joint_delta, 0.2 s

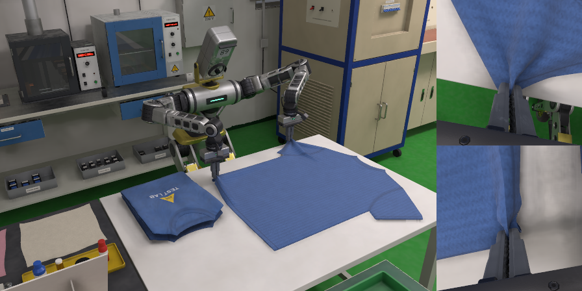R joints 109 39 -110 80 -75 85 -142, 523 -240 31, 0 0 -100, -1 -100 0, 3. L joints 126 50 -124 111 -71 78 -128, 410 226 36, 0 0 -100, 0 -100 0, 4. Torso joints 235. Base. Camera 1801 -905 854, -80 42 -43, 49 87 -3

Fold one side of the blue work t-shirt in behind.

R513514502529502511516498 L516511506517510519502499 B500500500
